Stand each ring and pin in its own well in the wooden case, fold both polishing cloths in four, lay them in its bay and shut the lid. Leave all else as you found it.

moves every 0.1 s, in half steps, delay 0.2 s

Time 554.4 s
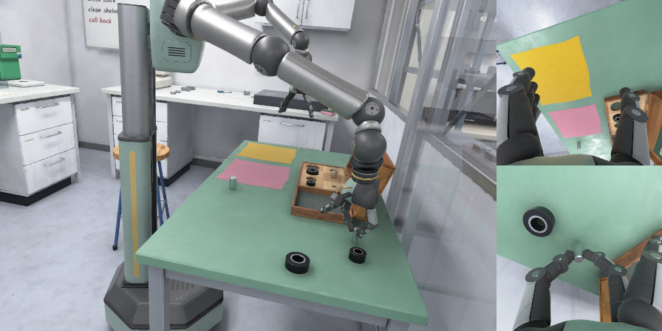C519 R579603440510599510445496584012t500484645i523601631m500513648r477601631e514502474 L561564637500600500585500447126t500576645i523426647m500426647r477426647e510449675

Rt500512495i500494505r500493506
Rt500513495i500495504m500481491r500492506
R491494506i500496503r500494505
Rr500494504
R491494506i500497502r500494504
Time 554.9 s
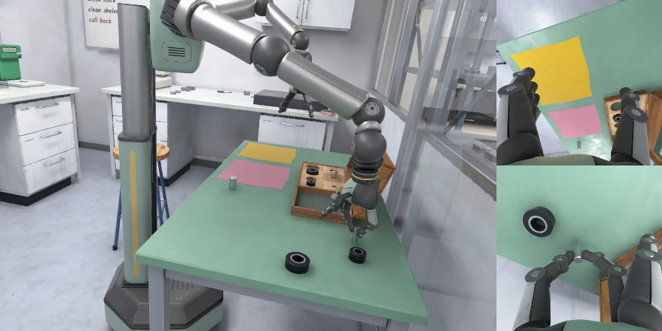C519 R579604440509599510445496584009t500484645i523593638m500511646r477594637e514502474 L561564637500600500585500447126t500576645i523426647m500426647r477426647e510449675

hold
Rr500495503
hold
R495488505500502500500i500499501
R495466507r500498501
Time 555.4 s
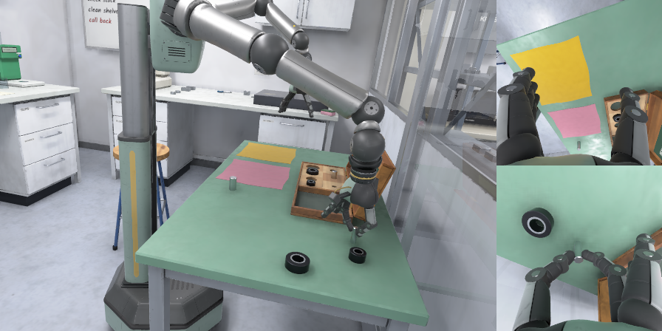C519 R579603441510599510445496584009t500485645i523589640m500511646r477586641e513501472 L561564637500600500585500447126t500576645i523426647m500426647r477426647e510449675

R496444517
R495432542
R499432568500502500500i500501499r500498501
R502450592
R504470610502502500500
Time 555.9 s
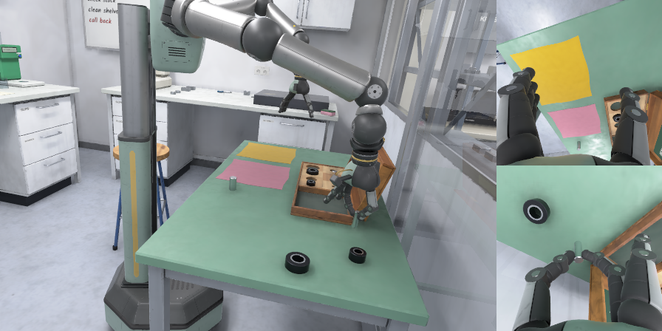C519 R579592446510599510446497584009t500485645i523587641m500511646r477584643e507493463 L561564637500600500585500447126t500576645i523426647m500426647r477426647e510449675

R505488616502504500500r500498501
R505496614e520500514
R505500616500504502500
R505498616
R505500614502502500500
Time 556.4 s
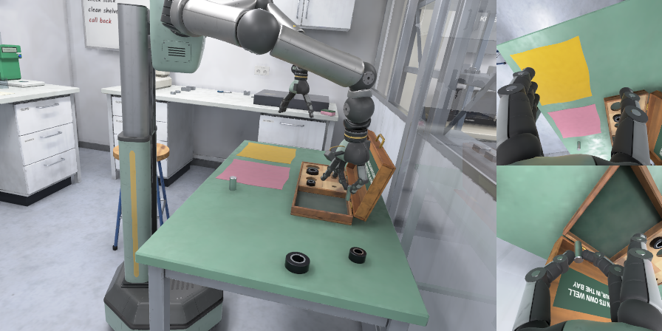C519 R581587475510599510449497586009t500485645i523584643m500511646r477582644e504489459 L561564637500600500585500447126t500576645i523426647m500426647r477426647e510449675

R505500614502504500500
R505502614
R505504614500502500500
R505512605500504500500
R503522587e534512552
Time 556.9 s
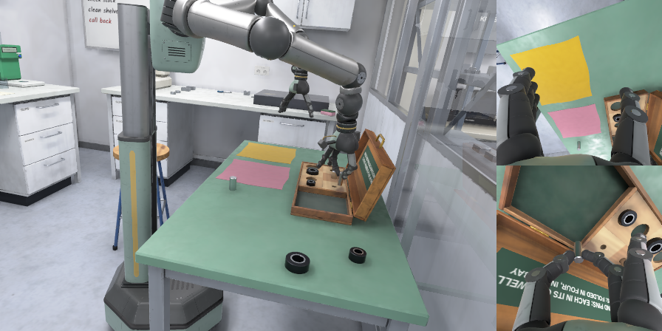C519 R583588505510599510452496588009t500485645i523584643m500511646r477581644e512492468 L561564637500600500585500447126t500576645i523426647m500426647r477426647e510449675

R500530557e526516543
R499526531
R496514511
hold
hold
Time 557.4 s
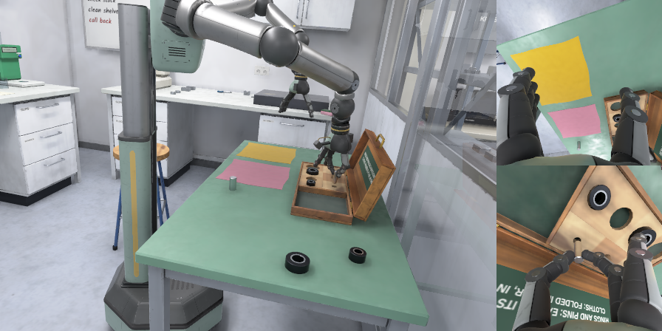C519 R584595522510599510453496588009t500485645i523584643m500511646r477581644e518496478 L561564637500600500585500447126t500576645i523426647m500426647r477426647e510449675

hold
R498498500
hold
R500498498
R502500498
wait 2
